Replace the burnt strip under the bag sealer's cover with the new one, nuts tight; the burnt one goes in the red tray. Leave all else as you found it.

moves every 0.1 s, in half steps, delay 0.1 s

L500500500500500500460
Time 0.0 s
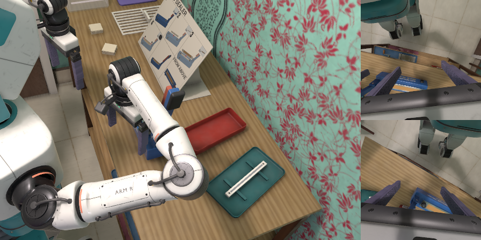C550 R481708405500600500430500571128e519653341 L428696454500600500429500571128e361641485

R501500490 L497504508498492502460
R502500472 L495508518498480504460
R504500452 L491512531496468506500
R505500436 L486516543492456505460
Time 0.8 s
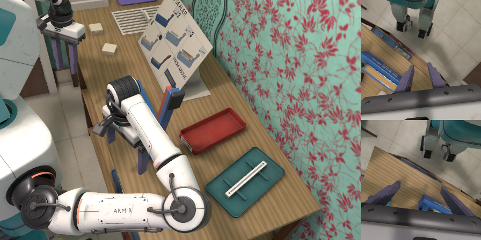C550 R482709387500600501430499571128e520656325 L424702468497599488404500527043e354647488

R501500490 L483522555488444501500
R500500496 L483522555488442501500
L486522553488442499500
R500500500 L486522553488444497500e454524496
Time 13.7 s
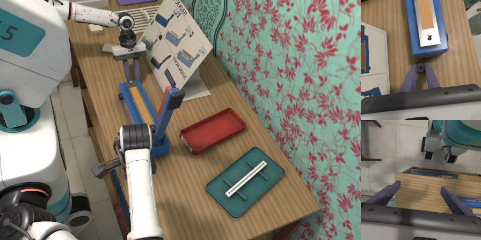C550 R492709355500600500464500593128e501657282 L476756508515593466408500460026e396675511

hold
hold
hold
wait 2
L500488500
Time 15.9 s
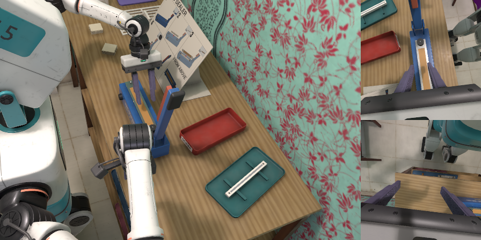C550 R492709355500600500464500593128e501657282 L493725456515593466408500460042e413659506

L527498416e554480472
L521498440
L513498465
L505498484
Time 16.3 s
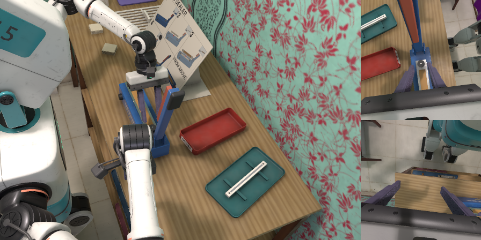C550 R492709355500600500464500593128e501657282 L499725437515593466408500460042e425654500

L502500494
hold
L500500500
hold
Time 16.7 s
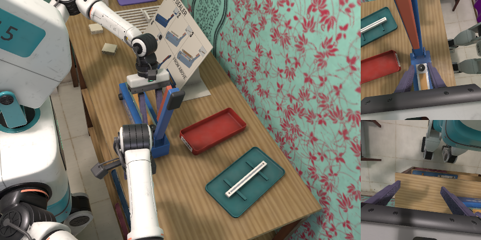C550 R492709355500600500464500593128e501657282 L499725435515593466408500460042e427654499

L500508500500500500493
L500526500
L500538500500500500489
L500538500
L500530500
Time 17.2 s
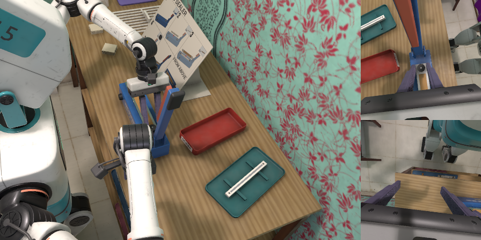C550 R492709355500600500464500593128e501657282 L499730435515593466408500460031e427656500

L500522500
L504512502
L508504505
L512500495
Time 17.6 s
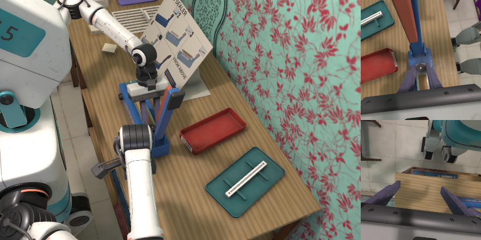C550 R492709355500600500464500593128e501657282 L500735435515593466408500460031e428658500

L518500477
L514498471
L498498478
L481498506e481494508
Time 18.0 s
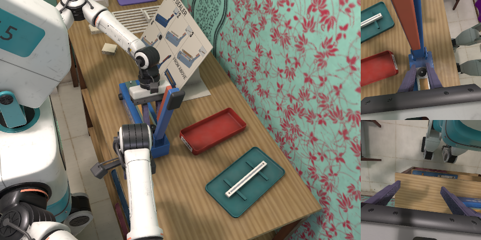C550 R492709355500600500464500593128e501657282 L501735432514593466408500460032e432658498

L468500546e454502524
L473500556e454510526
L495502536e483508511
L518502498
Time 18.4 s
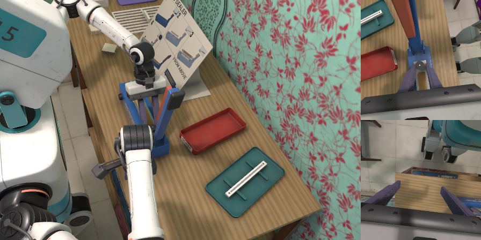C550 R492709355500600500464500593128e501657282 L498734438516592465408501460032e425658502

L532500454
L525498444
L503498464
L482498502
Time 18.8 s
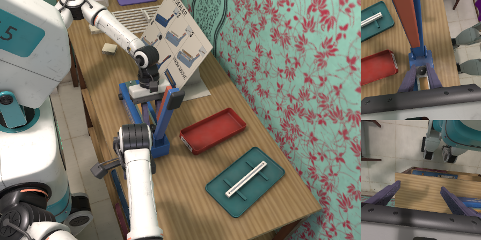C550 R492709355500600500464500593128e501657282 L501735432515593466408500460032e431657498

L470498546
L473500558
L495500538
L518500498e521494488
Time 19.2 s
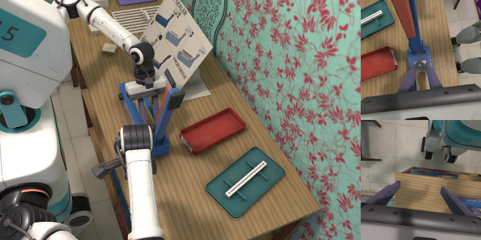C550 R492709355500600500464500593128e501657282 L498734438516592465408501460032e425659502

L532500452e549484470
L525500444e545486472
L503500464e517490487
L482500504
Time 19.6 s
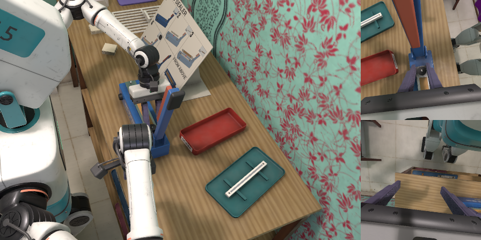C550 R492709355500600500464500593128e501657282 L501735432514593466408500461032e431657498

L470500548
L473500558
L495500536
L518500496
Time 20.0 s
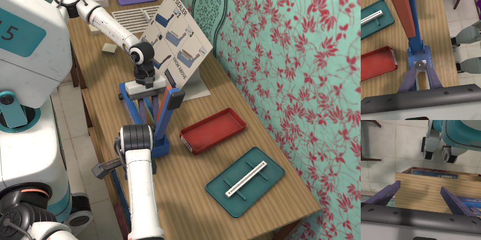C550 R492709355500600500464500593128e501657282 L498734438516592465408501460032e425658502

L532500454
L525500444500500500500
L505500464e517486485
L482500504
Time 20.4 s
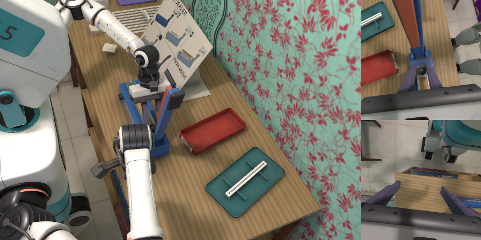C550 R492709355500600500464500593128e501657282 L501734432514593466408499461032e431658498

L468498546
L473500556
L495500536
L518500498
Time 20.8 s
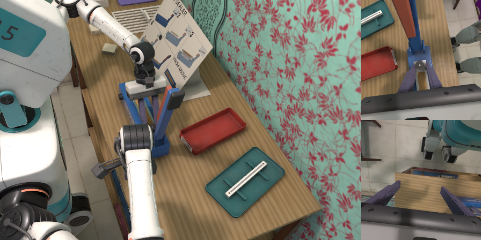C550 R492709355500600500464500593128e501657282 L498734438516592465408501460032e425658502

L532500454
L525500444
L505500464
L482500502e481492506
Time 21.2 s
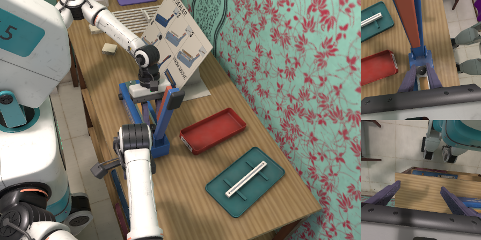C550 R492709355500600500464500593128e501657282 L501734432514593465408499461032e431657498

L468500546
L475500556
L495500538
L518500498
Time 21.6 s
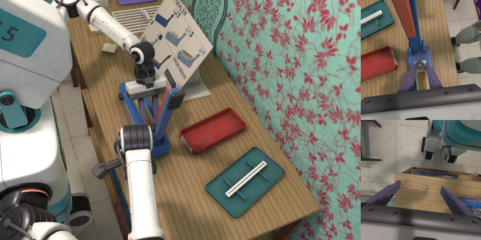C550 R492709355500600500464500593128e501657282 L498734438516592465408501460032e425658501

L532500454
L525500444
L503500464
L480500504
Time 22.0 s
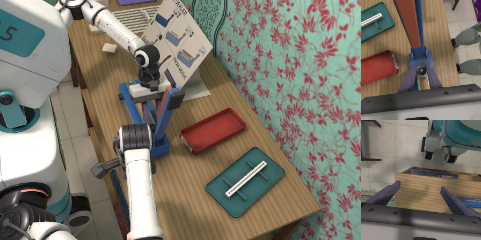C550 R492709355500600500464500593128e501657282 L501734432514593465408499461032e431657498

L468498548e452502526
L475500554
L497500532
L516502505
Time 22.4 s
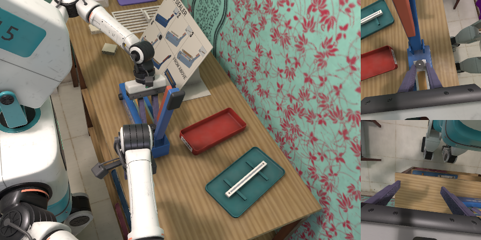C550 R492709355500600500464500593128e501657282 L497734439516593465408501460032e424657501

L522502480
L514500473
L505500484
L497500494
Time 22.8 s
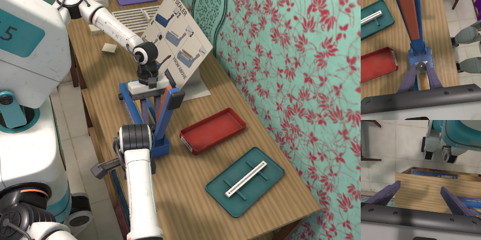C550 R492709355500600500464500593128e501657282 L500734436514593465408499461032e428658500

hold
hold
hold
L500500500500500500469
hold
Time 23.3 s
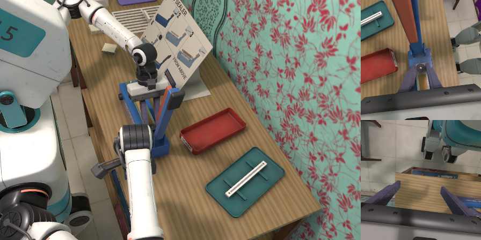C550 R492709355500600500464500593128e501657282 L499734435515593465408500460031e428657500

hold
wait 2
L500500500
L500498500
L500496500
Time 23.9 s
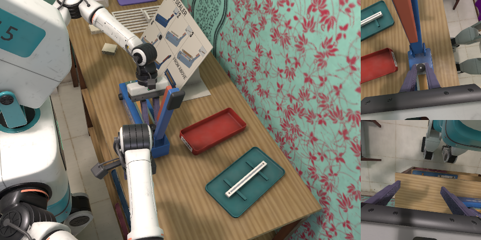C550 R492709355500600500464500593128e501657282 L499734435515593465408500460027e428657500

L500494500
hold
hold
hold
L500478500
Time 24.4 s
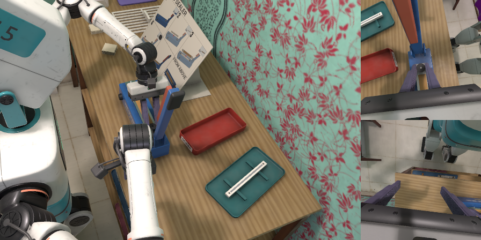C550 R492709355500600500464500593128e501657282 L499733435515593465408500460026e428657500

L492458499
L458464493
L421484485e446486518
L403504484e436494523
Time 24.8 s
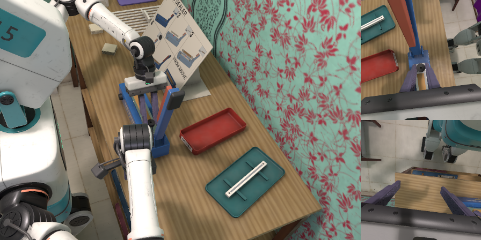C550 R492709355500600500464500593128e501657282 L495727435515593466408500460026e424655501

L405522484e442508521
L435556489e471522516
L466586493e501530510
L486596497e518532505
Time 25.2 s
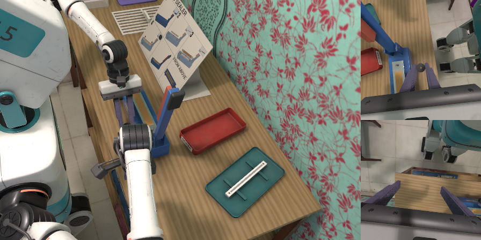C550 R492709355500600500464500593128e501657282 L477733431516593466408501460026e413656505

L496588500e524530502
L500564500e520522500
L500542500
L500526502
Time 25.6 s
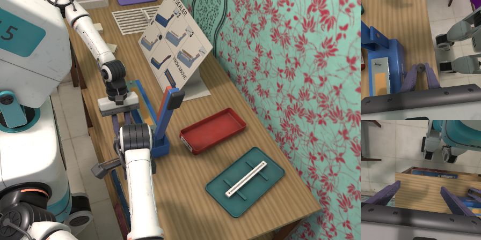C550 R492709355500600500464500593128e501657282 L475751431515593465408500461026e417662506

L500516500
L500510500
hold
hold
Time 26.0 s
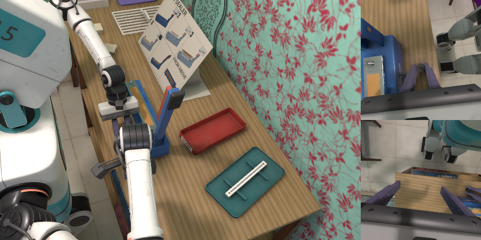C550 R492709355500600500464500593128e501657282 L475756431515593465408500460026e418664506

L500500502500500500512
hold
L500500500
hold
hold
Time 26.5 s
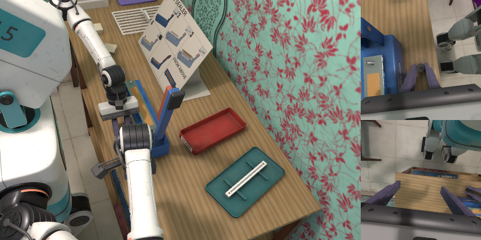C550 R492709355500600500464500593128e501657282 L475756431515593465408500460026e418664506

hold
L500496500
L500480500
L500458500
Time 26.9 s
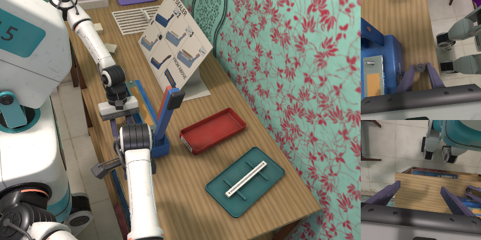C550 R492709355500600500464500593128e501657282 L475755431515593465408500460038e418664506

L500432500
L500416502e476470498
L505410514e470470500
L513414531500500500520e468478501
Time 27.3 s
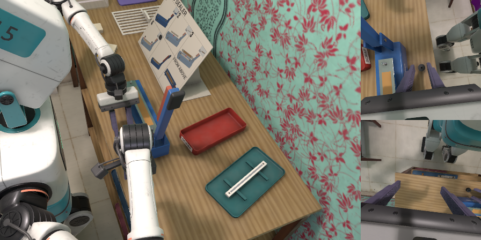C550 R492709355500600500464500593128e501657282 L475741431515593466408500460038e414659506

L521436558
L530462579
L535484589
L535498591
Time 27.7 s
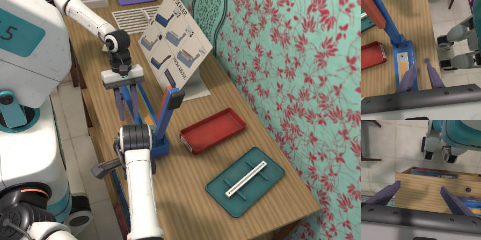C550 R492709355500600500464500593128e501657282 L480727443515593465408500460040e406658507

L529504581
L523502564
L515502541
L508502523
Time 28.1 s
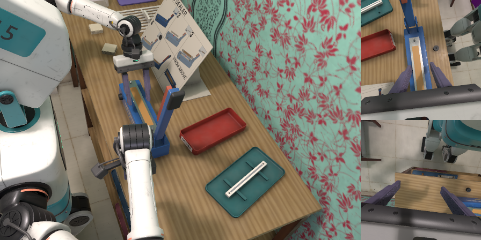C550 R492709355500600500464500593128e501657282 L486727461515592465408500460058e405662508

L503500508
L502500502
hold
hold
L500520500500500500496e502498498
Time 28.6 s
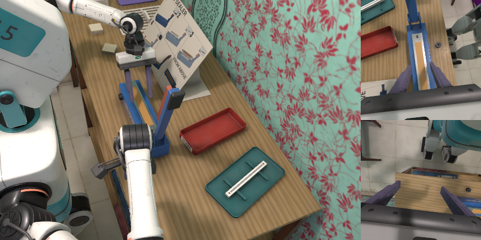C550 R492709355500600500464500593128e501657282 L487727464515593465408500460058e405662508

L500538500
L500540500
L500538502
L500530500
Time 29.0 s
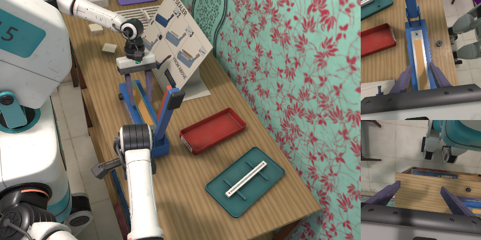C550 R492709355500600500464500593128e501657282 L487733464515593465408500460054e405663508

L500520500
L500510500
hold
hold
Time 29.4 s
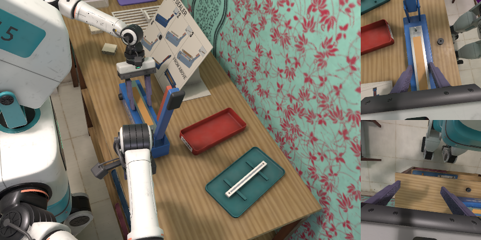C550 R492709355500600500464500593128e501657282 L487738464515593465408500460054e406665509

L500498500500500500460
L500500500500500500460
L500500500500500500460
L500500500500500500460
L500500500500500500490
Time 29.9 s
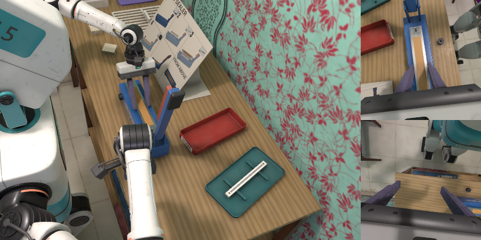C550 R492709355500600500464500593128e501657282 L487738464515593465408500460042e406665509

L500500500500500500490
L500500500500500500490
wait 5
L500478500
L500456504
L492446521500506500500
L480450545500516500500
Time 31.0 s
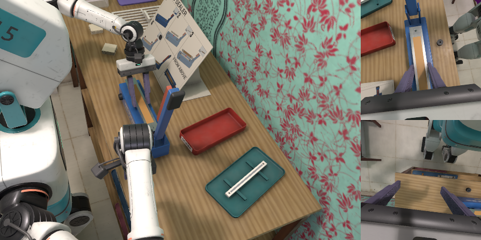C550 R492709355500600500464500593128e501657282 L487733464515593465408500460042e405664509

L470470568500522500500e474502504
L463490581500526502500e478506504
L463500589500530502500e480512504
L463502589502530500500e488510503
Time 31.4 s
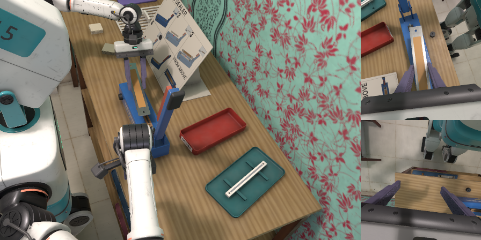C550 R492708355500600500464500593128e501657282 L481726478510592463403500475042e400664509

L461500589502530500500e492508501
L461500589502530500500e498504500
L460502591502528502500
L462502591502528502500
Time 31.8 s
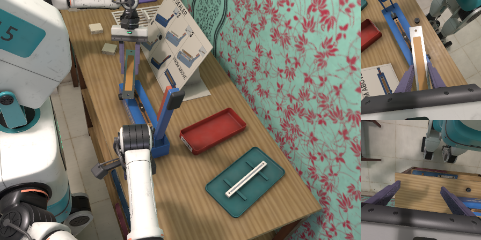C550 R492709355500600500464500593128e501657282 L472726497501592462400501498042e398666510

L462502591502530500500
L463504589502530500500
L463514585502528502500
L468528576502526502500
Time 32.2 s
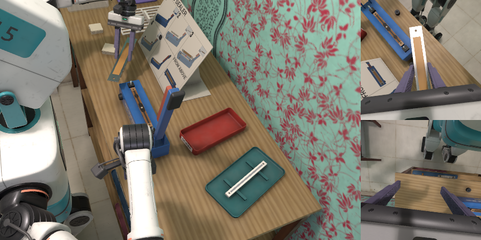C550 R492709355500600500464500593128e500657282 L464726517493592462402501520042e401667510

L480562549502516500500e518512499
L492590519
L500596504
L502588500502500500500
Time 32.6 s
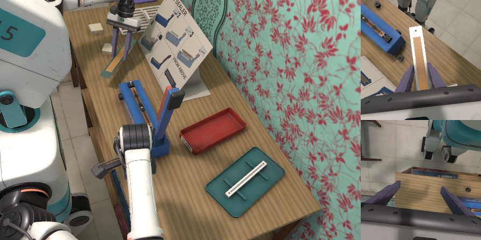C550 R492708355500600500464500593128e501657282 L459739528488592464405500532042e406670510

L502564500
L500540500
L500524500
L500516502
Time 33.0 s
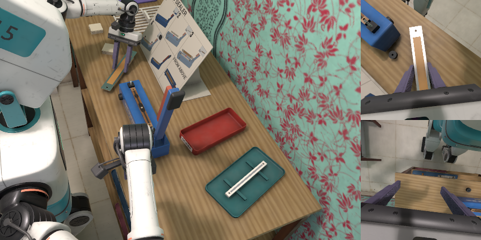C550 R492709355500600500464500593128e501657282 L459754528488593464405500532042e407676510

L500508502
hold
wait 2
L500502500500500500512
R504500500500502500460 L500498500
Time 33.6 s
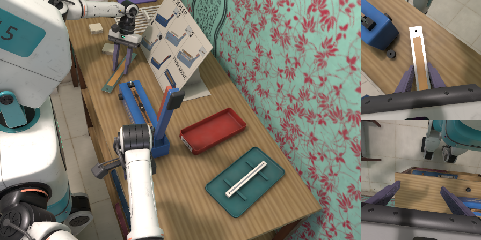C550 R492709355500600500464500593128e501657282 L459756528488593464405500532042e408676510

R518506505498514502460 L500480500
R537512511498526504460 L500454500
R559516519500542506500 L500424498
R574520524500554506460 L502406496
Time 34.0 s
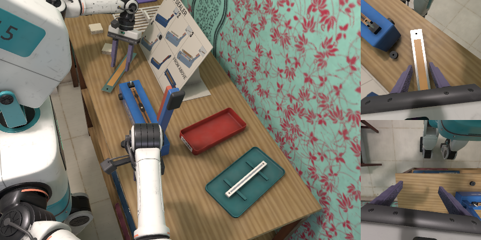C550 R497710357497600499478500597102e502658283 L459749528488593464405500532054e406675510

R582522525500558506460 L507402483500496500500e490462497
R586524527501560506471 L515412465500490500483
R586524527503562506500e512504523 L525440442500480500500
R586522527503562506500 L535470421498474502500
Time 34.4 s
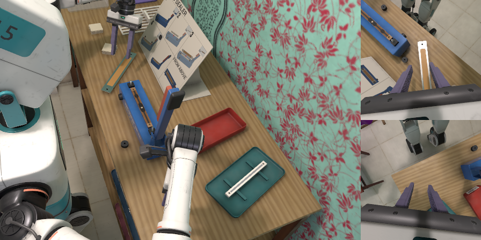C550 R516715362491600502523500597044e505660288 L462729523491593465403500526054e403667510

R584520529504560504500 L537488411498472502500
R584522529504560504500 L540498409498470500500
R580522529506562504500 L540500407498468498500e486496501
R574518530508562505500 L540500407498470500500e494494500
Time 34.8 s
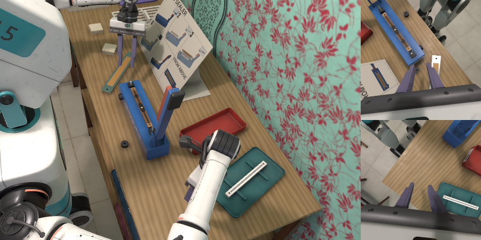C550 R534720368488599508564501577044e509662295 L470726503498593463400500504037e399667510

R568516530508562503500 L540500407498470500500e502492498
R564512531508562501500 L542502407498470498500
R557510533508560501500 L542502407498470498500
R552508532510560501500 L540500409498470500500
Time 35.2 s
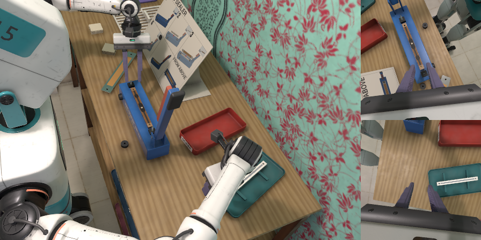C550 R549724375491598519592501539044e511664300 L479726483507593464402500481037e399665510

R547506534510562499500 L537500417498472500500
R543504534508562499500e501494510 L532502428498476498500e521484494
R541504534508560499500e501492512 L522502452498484498500e517484493
R539502533510560497500 L512500475498492500500
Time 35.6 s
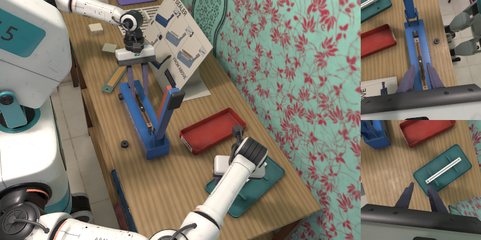C550 R559725382501596527600501493044e512665304 L486727466514593466407500463037e404662509

R539502533510560497500 L505500488
R539504533508560495500 L502500496
R541510534506562495500
R538520531506558495500
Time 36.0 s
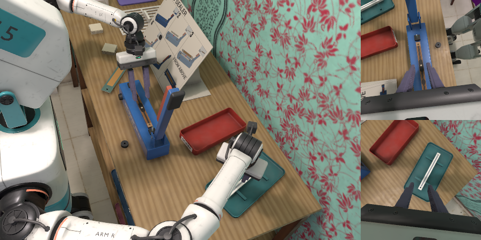C550 R568726389517594529586500449044e513664308 L487727464514593466408500461037e405661508

R526544522504542496500
R515564511502524496500
R508552505502510498500
R502530500
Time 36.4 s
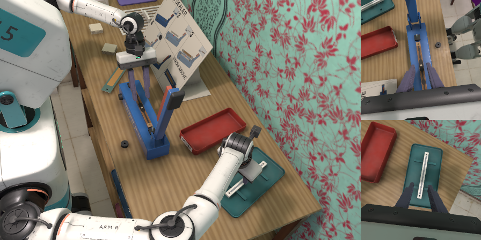C550 R573737393527593525569500428044e514666314 L487727464514593465408500461037e405661508

R500512500
hold
hold
R502514500500502498490 L500520500500500500496
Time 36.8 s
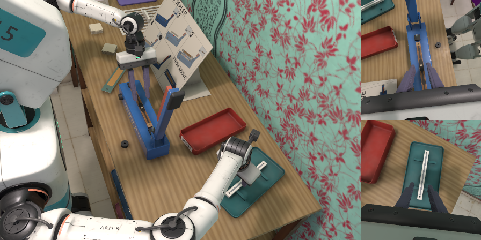C550 R573739394527593526569500428044e514668314 L487727464514593465408500461037e405661508

R504530498 L500540500
R504544498500502500500 L500544500
R504548498e502514504 L500538500
R504540498500502500500 L500530498
